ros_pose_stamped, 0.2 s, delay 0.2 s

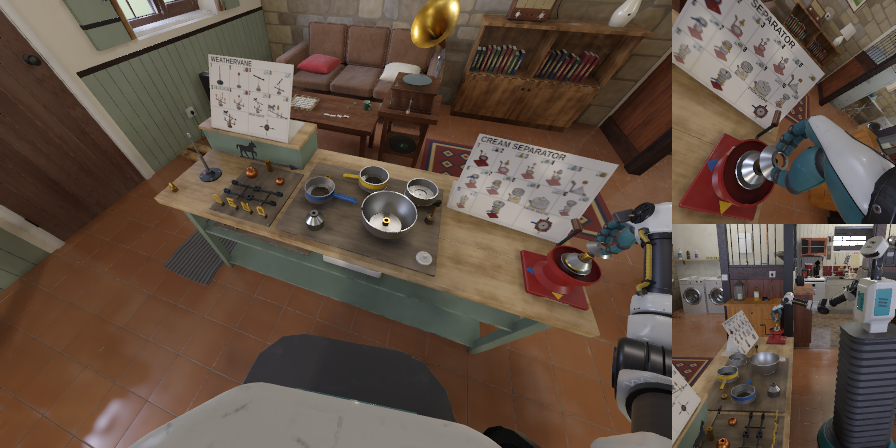R 520 -650 213, 0 -9 -100, 94 -34 4, 25, tips 15 26 124, 24 66 125, 6 67 125, -10 43 56, -22 42 51. Base. Camera 72 6 733, 61 11 -79, 17 -99 -1
pose: {position: {x: 0.5200, y: -0.6499, z: 0.2125}, orientation: {x: 0.817, y: 0.574, z: -0.025, w: 0.040}}
gripper: {position: 0.0255}
thumb: {thumb_x: 0.0152, thumb_y: 0.0264, thumb_z: 0.1244}
index: {index_x: 0.0236, index_y: 0.0665, index_z: 0.1253}
middle: {middle_x: 0.0063, middle_y: 0.0673, middle_z: 0.1251}
ring: {ring_x: -0.0104, ring_y: 0.0426, ring_z: 0.0559}
little: {little_x: -0.0220, little_y: 0.0419, little_z: 0.0511}
base: {forward: 0.0000, left: 0.0000, turn_left: 0.000}

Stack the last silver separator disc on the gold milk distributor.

pose: {position: {x: 0.5203, y: -0.6504, z: 0.1704}, orientation: {x: 0.818, y: 0.574, z: -0.027, w: 0.044}}
gripper: {position: 0.0104}
thumb: {thumb_x: 0.0161, thumb_y: 0.0349, thumb_z: 0.1225}
index: {index_x: 0.0229, index_y: 0.0619, index_z: 0.1244}
middle: {middle_x: 0.0062, middle_y: 0.0627, middle_z: 0.1235}
ring: {ring_x: -0.0106, ring_y: 0.0426, ring_z: 0.0557}
little: {little_x: -0.0213, little_y: 0.0411, little_z: 0.0517}
